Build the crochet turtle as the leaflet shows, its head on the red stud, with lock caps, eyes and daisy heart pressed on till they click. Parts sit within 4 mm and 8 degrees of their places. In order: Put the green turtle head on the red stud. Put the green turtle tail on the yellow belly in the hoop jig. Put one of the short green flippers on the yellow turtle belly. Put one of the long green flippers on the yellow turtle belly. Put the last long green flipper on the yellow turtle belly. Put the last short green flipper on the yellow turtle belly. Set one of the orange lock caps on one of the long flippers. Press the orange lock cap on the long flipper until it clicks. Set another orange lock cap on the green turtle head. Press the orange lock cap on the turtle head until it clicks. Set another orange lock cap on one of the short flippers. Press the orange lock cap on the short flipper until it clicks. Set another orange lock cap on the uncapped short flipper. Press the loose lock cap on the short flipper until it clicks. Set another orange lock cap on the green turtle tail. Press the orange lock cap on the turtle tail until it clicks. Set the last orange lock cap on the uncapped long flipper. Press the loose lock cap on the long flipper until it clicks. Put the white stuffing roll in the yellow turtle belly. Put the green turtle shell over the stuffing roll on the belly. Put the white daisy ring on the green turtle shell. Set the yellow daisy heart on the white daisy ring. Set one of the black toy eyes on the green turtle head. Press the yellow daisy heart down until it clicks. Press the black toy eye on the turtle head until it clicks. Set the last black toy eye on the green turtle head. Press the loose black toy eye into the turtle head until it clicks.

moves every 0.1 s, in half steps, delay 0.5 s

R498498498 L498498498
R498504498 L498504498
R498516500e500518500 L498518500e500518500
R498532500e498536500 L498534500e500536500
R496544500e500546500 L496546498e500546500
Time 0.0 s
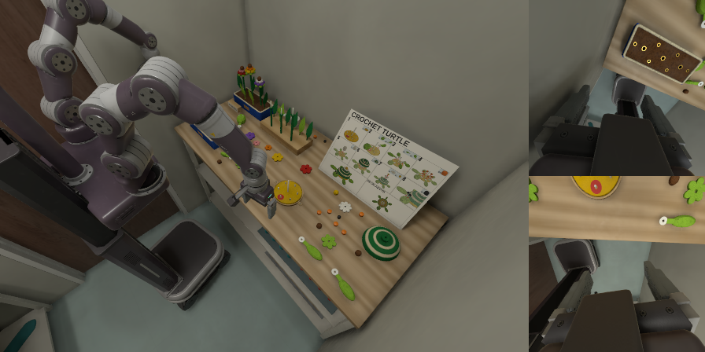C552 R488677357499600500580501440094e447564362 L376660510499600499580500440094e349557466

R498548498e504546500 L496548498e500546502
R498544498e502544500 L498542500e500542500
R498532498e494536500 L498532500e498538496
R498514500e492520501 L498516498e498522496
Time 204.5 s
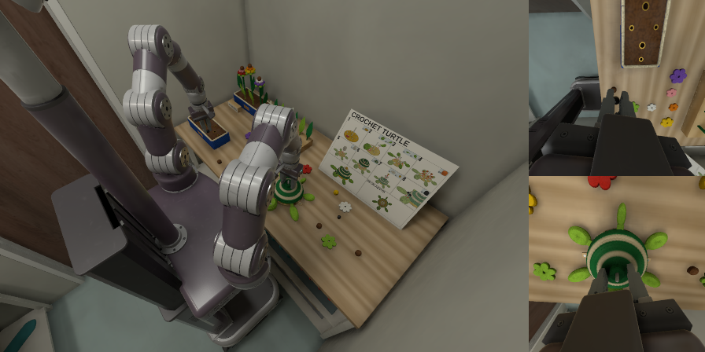C552 R517704399500600500582500443037e503590360 L428679460497600505589500546013e425566415

R509454493500506500500
R523448488500510500500
R551456480500520500500
R578470471500532500529
R590492467500540500500
R593510464500544500500
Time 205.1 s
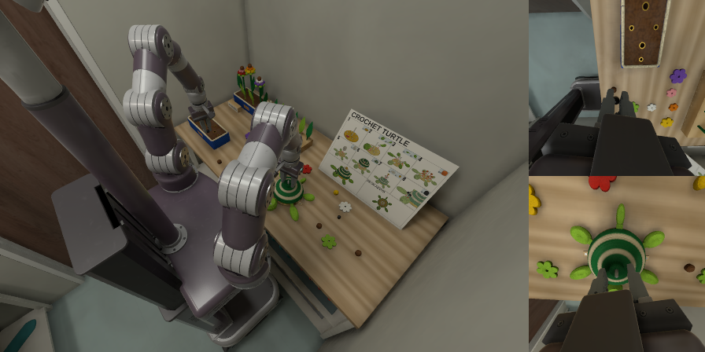C552 R518699399500600500582500442037e502588358 L428680460497600505589500546013e425566415

R593524464498548498500
R592530466500550498500
R590534467500548498500
R590536467500548498500
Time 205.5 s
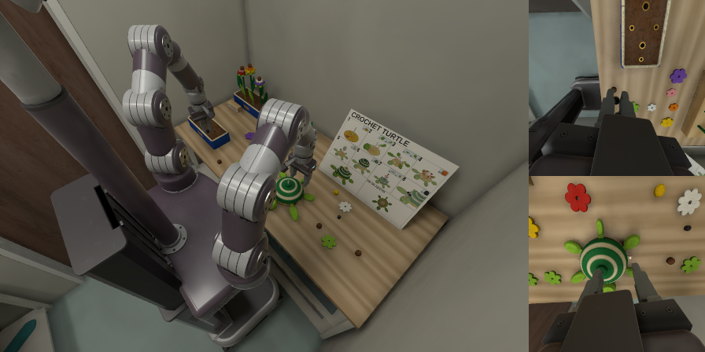C552 R530691394500600501570501428066e507583353 L428679460498600505589500546013e425566415

R584536467500542498500
R576536470500536498500
R564532477500528498500
R551526482502522498500
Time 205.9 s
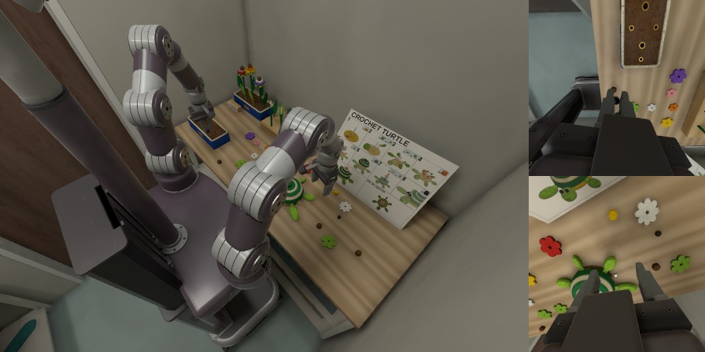C552 R550697388499600500540500408066e518587351 L428679460498600505589500546013e425566415

R537518485502516498500
R525512488500510498500
R515506493
R508504495
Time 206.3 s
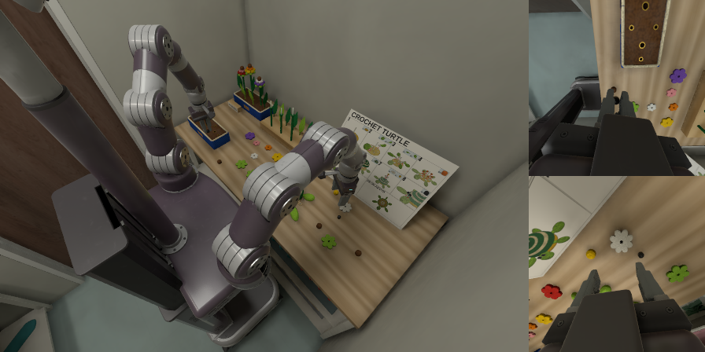C552 R567705382499600500512500401066e530596349 L428679460498600505589500546013e425566415

hold
hold
hold
hold
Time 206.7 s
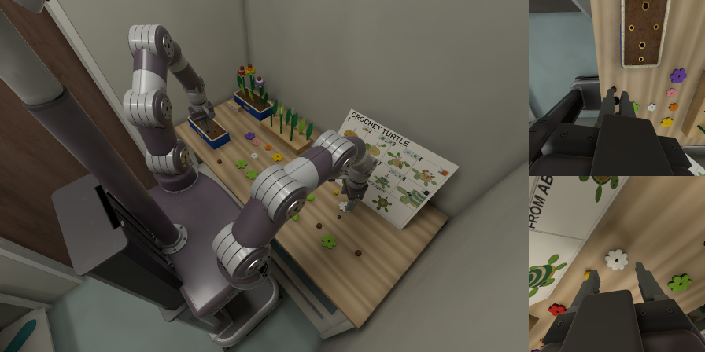C552 R575709379500600500501500400066e535602348 L428679460497600505589500547013e425566415

hold
R500512498
R500524498
R498534498500502500500
R498536500
R498532500
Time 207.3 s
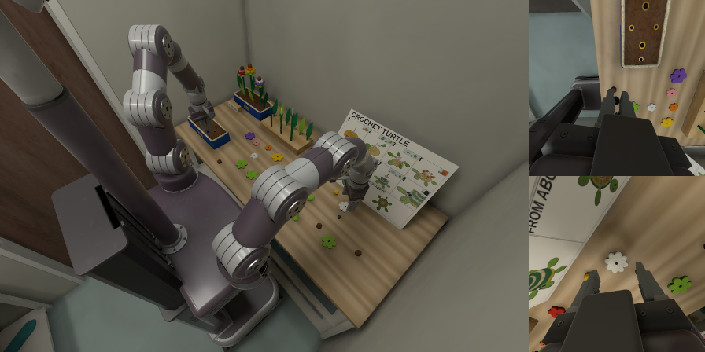C552 R576709379500600500501500400066e536603348 L428679460497600505589500546013e425566415

R500524498
R500514498
R500508498
R500504498
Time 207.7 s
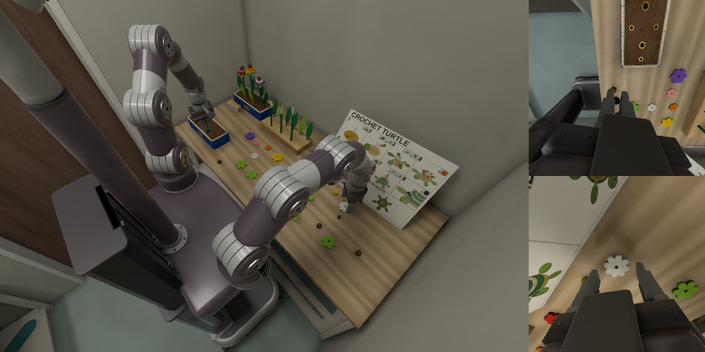C552 R575715379500600499500499400066e537606348 L428679460497600505589500546013e425566415

hold
hold
R498498498500500500460
R498498498500500500460
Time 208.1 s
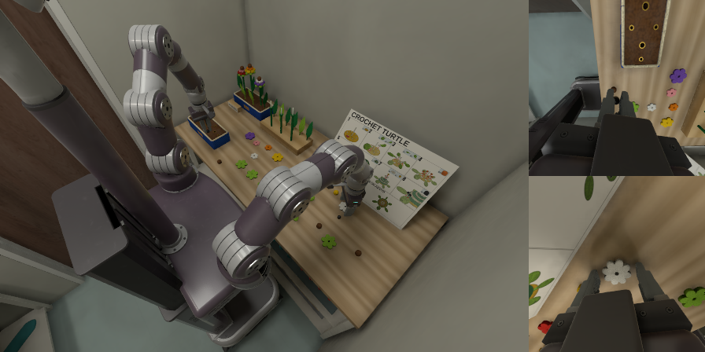C552 R575720379500600500500500400066e538611350 L428679460497600505589500546013e425566415

R500498498502500500460
R500498498502500500490
R500498498500500500490
R498498498500500500490
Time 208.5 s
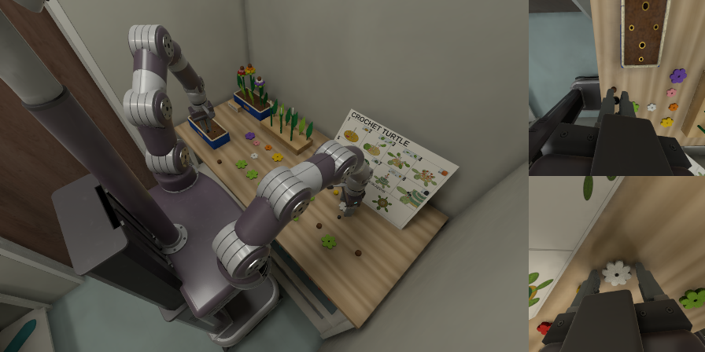C552 R575720379500600500500500400055e538611350 L428679460497600505589500547013e425566415

hold
hold
hold
hold
hold
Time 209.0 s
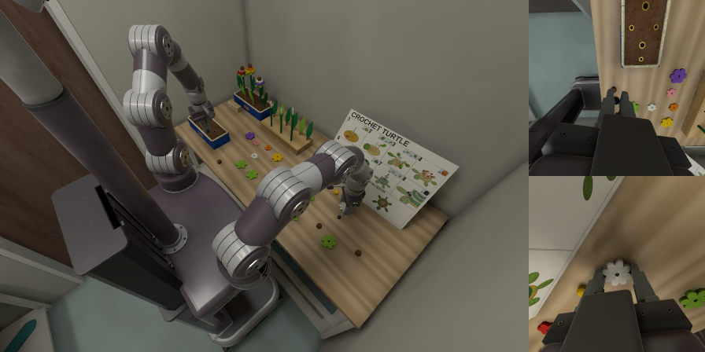C552 R576720379500600500500500400049e538611349 L428679460497600505589500547013e425566415

R498486498
R492470501
R475460508
R453454514
R432448524500502502500
R416444529500506502500
R408444534500506502500
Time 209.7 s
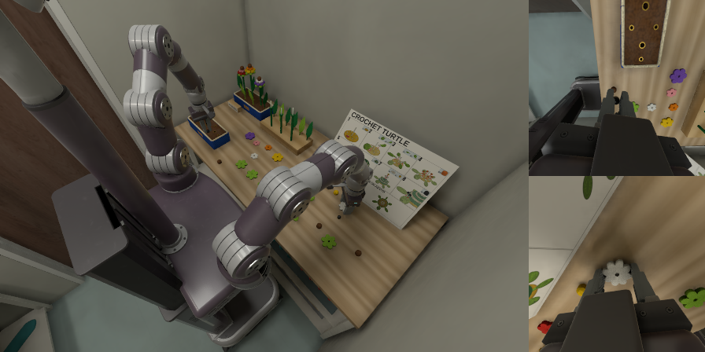C552 R575719379500600500500500400049e538610349 L428679460497600505589500547013e425566415

R402448534498506502500
R402452534500506502500
R402456534500506502500
R406462532500506502500
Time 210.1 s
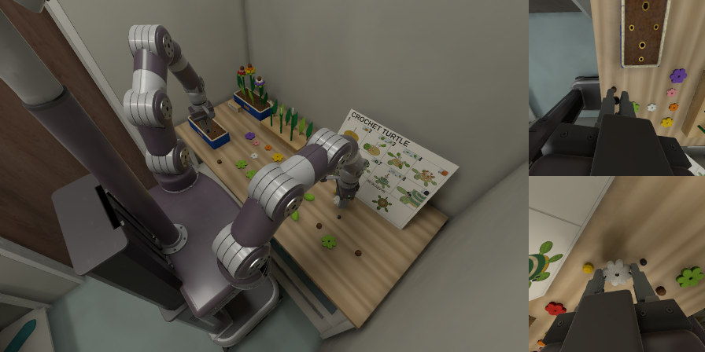C552 R566710382501600500500500400049e531600350 L428679460497600505589500547013e425566415

R412470529500504502500
R424480524
R440490521500502502500e466500505 Le500500502
R457502514
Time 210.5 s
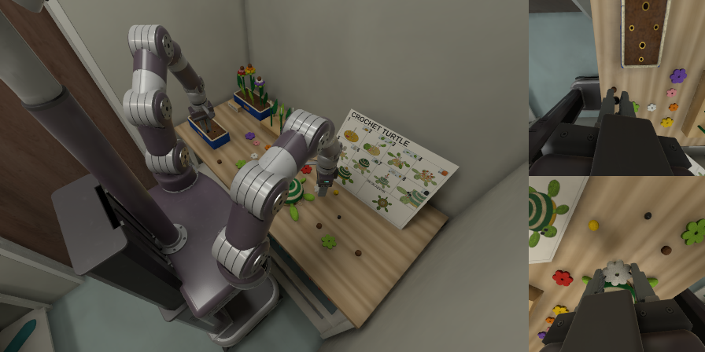C552 R544697391501600500494500400049e514587353 L428679460497600505589500547013e425566415

R473510508
R486510503
R496508498
hold
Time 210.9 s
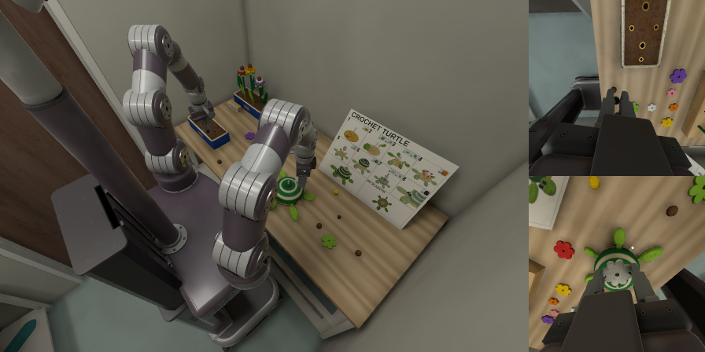C552 R528692396501600500492500400049e506583354 L428679460497600505589500546013e425566415

hold
hold
hold
hold
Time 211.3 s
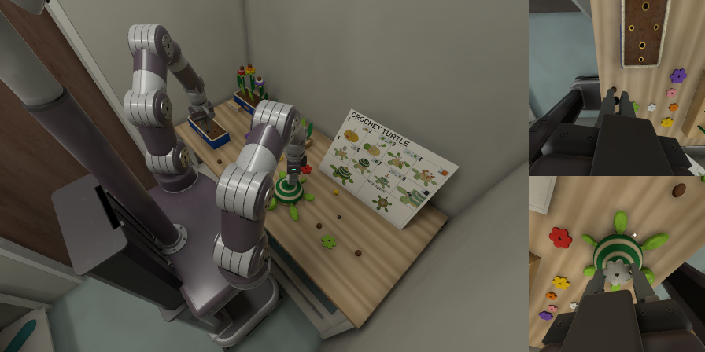C552 R521694399500600500491500400049e503585355 L428679460497600505589500546013e425566415

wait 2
R492500499
R486502499
R486504499
R486504499
R490502497
R494500499
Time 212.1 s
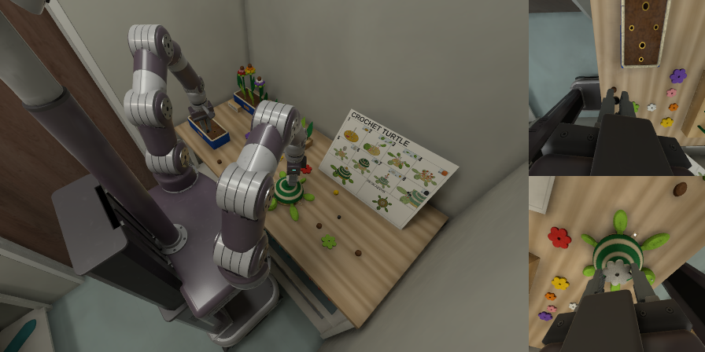C552 R521694399500600500491500400049e503585355 L428679460497600505589500547013e425566415

R498502498
R500506498
R500506498
R500506498
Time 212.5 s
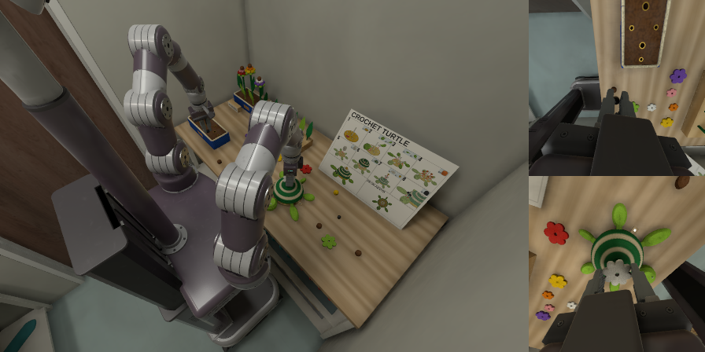C552 R518695399500600500491500400049e501585356 L428680460497600505589500547013e425566415

R500504498
R500504496
hold
hold
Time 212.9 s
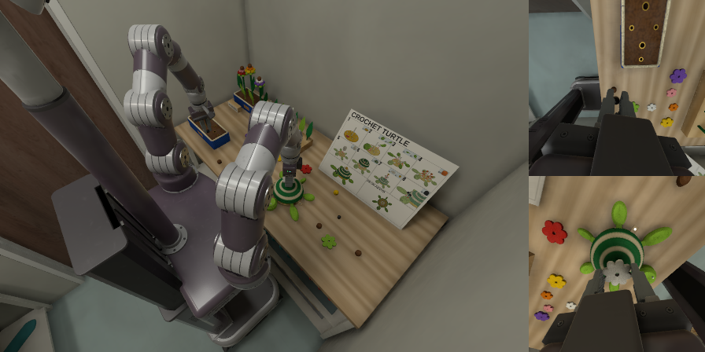C552 R518697399500600500491500400049e501586356 L428679460497600505589500546013e425566415

hold
hold
hold
R500504498
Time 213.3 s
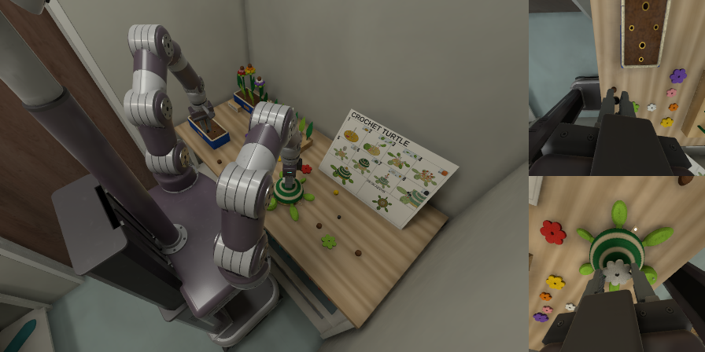C552 R517698399500600500491500400049e502587357 L428679460497600505589500546013e425566415

R500512498
R500512498
R500508498
R500504498
R500502496500500500513
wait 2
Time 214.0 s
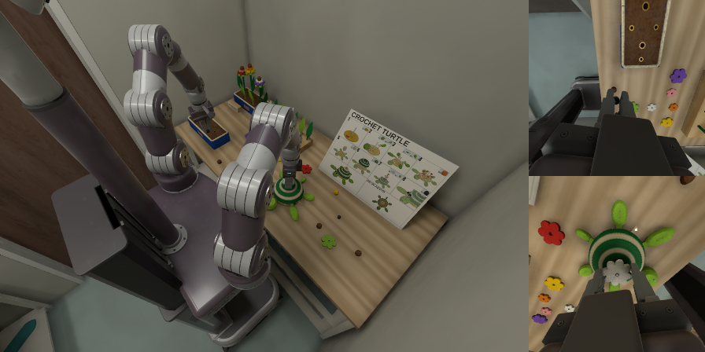C552 R518700399500600500491500400049e502588358 L428679460497600505589500546013e425566415

R500498498
hold
hold
R500486498
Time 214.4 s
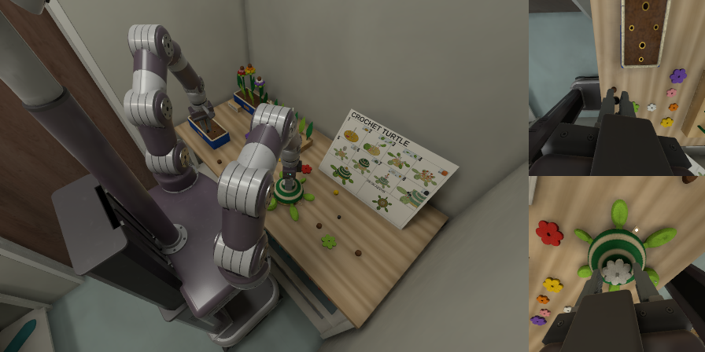C552 R518701399500600500491500400063e502589358 L428679460497600505589500546013e425566415

R504474498
R522470496500504500500
R544474494500510500500
R568488494500516500500
R586504493500522500471
R594514492500526500500
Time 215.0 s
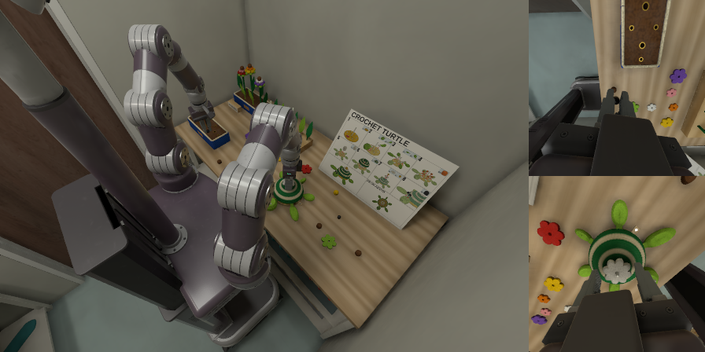C552 R518699399500600500491500400062e502588358 L428680460497600505589500546013e425566415

R592520492500530500500
R592524492502532498500
R590528493502532498500
R584528493500528498500
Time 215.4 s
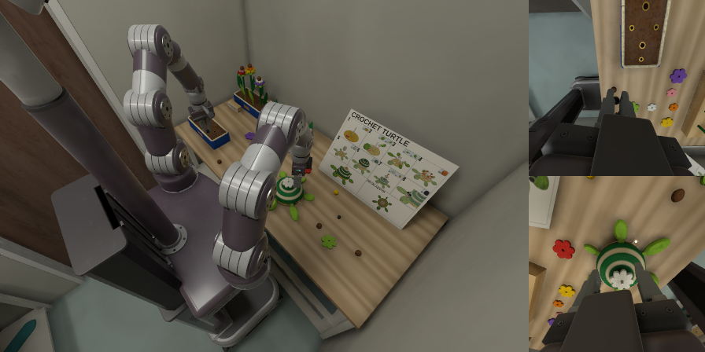C552 R529695398500600500482500402060e506586356 L428679460498600505589500546013e425566415

R576526494500524498500
R566524495502518498500
R552520496502514498500
R538512497500510498500
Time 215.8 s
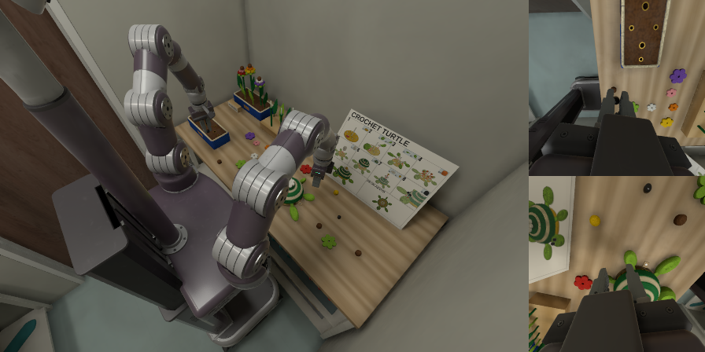C552 R549700398499600500461500408033e518593356 L428679460498600505589500546013e425566415

R526508498500506498500
R516504499
R508502497502502500500
hold
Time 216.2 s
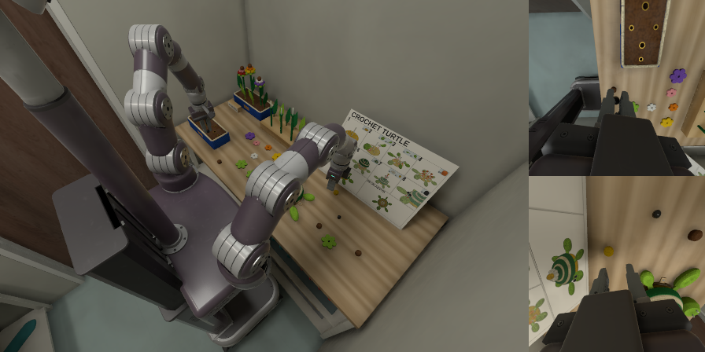C552 R564706397499600500447500415033e528603357 L428679460498600505589500546013e425566415

hold
hold
hold
hold
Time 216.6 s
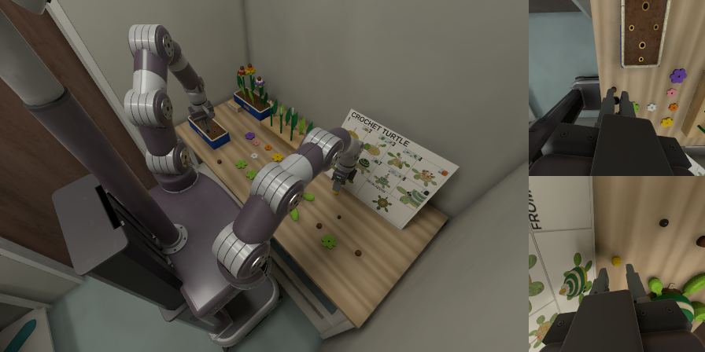C552 R569708397500600500443500418033e531607357 L428679460497600505589500547013e425566415

R500512498
R500526498
R500536498
R498538498
R498534498
R500526498
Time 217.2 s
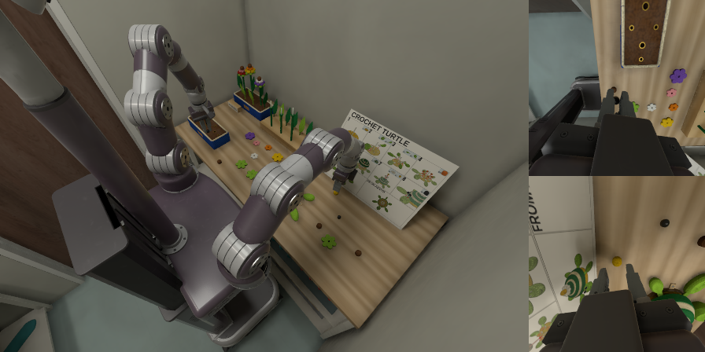C552 R569708397500600500443500418033e532608357 L428679460497600505589500546013e425566415

R500516498
R500508498
hold
R500500498
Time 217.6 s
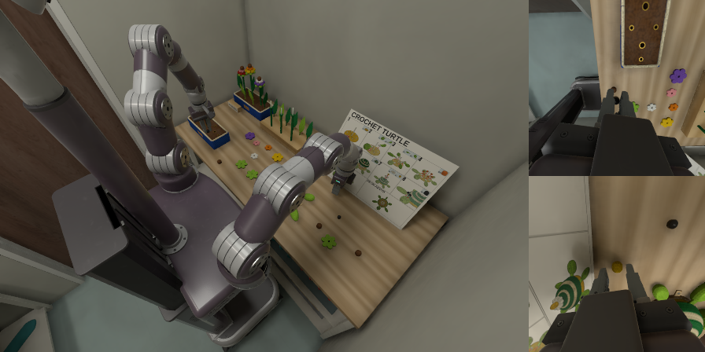C552 R569715397500600500443500418033e532613358 L428679460497600505589500546013e425566415

R500500498500500500467
hold
hold
hold
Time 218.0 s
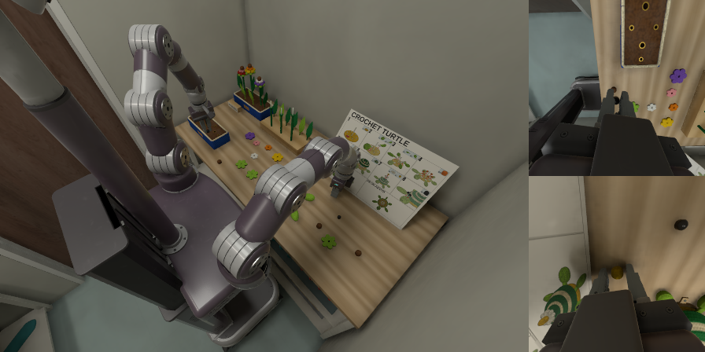C552 R569720397500600500443500418033e533616358 L428679460497600505589500546013e425566415

hold
hold
R498486496
R494472497
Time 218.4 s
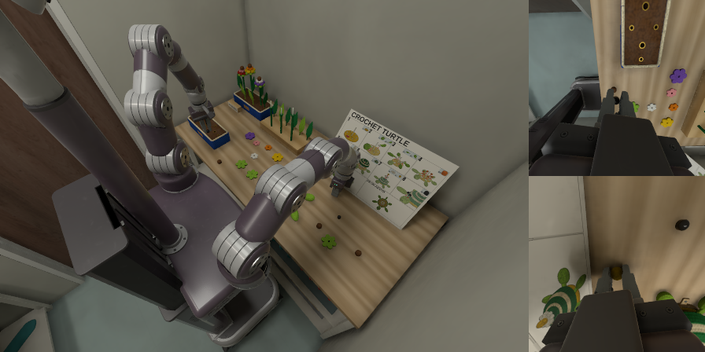C552 R569720397500600500443500418021e533617358 L428679460497600505589500547013e425566415

R480462500500496500500
R460458499498492500500
R438452501500486500500
R424450500500478500500
R416450501498472502500
R412452501498470502500
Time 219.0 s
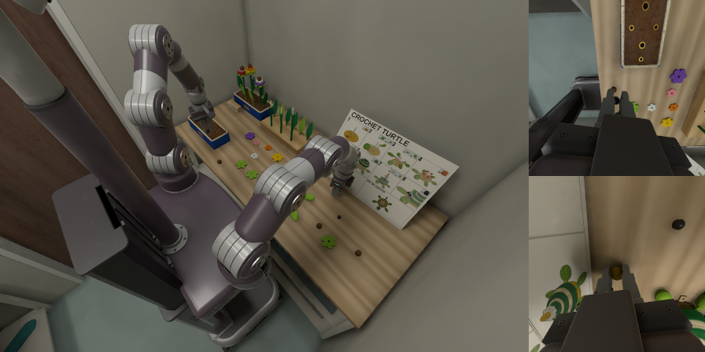C552 R568716397500600500443500418021e531612358 L428679460497600505589500547013e425566415

R412456501500468502500
R412458501500468502500
R416460501500472502500
R422464500498476502500
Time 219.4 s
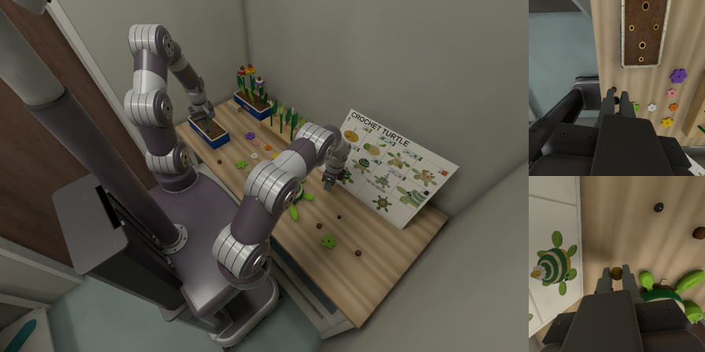C552 R555706397501600500454501411021e522599357 L428679460497600505589500547013e425566415

R434470501498480502500
R446476500500484502500
R462482499500490502500
R474488498500494500500
